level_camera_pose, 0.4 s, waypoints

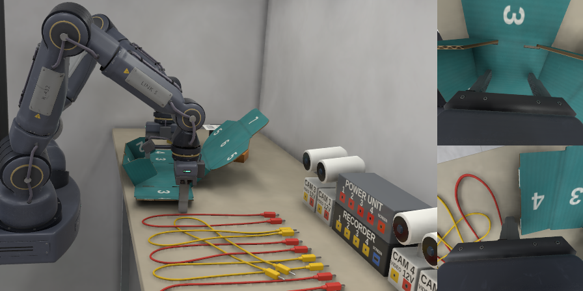R -55 452 1148, 0 100 0, -13 0 99, 0. L -135 445 1470, 1 99 -13, 99 0 14, 80. Base. Camera 466, 2 25 97, 100 -7 0
R486613537500600500487500599000 L466611618501599487599500514080 B500500500

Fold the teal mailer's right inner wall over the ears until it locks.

R486613537500600500487500599001 L466590623501599486599501515101
